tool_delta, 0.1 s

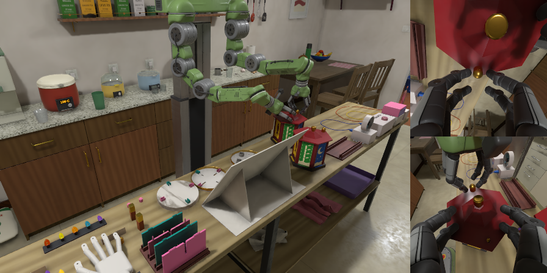R 426 529 1284, 72 57 41, 49 0 -87, 80, tips 18 -48 147, 18 48 147, -18 48 146, -18 -48 146. L 522 536 1369, 10 98 15, -83 0 56, 26, tips 18 21 146, 18 -21 147, -18 -21 147, -18 21 146. Base. Camera 709, 0 46 89, 100 0 0

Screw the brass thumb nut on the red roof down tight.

R495499503500499500501t500500500i500500500m500499501r500500500 L501507499490500445501t500500500i500500500m500500500r500500500 B500500500
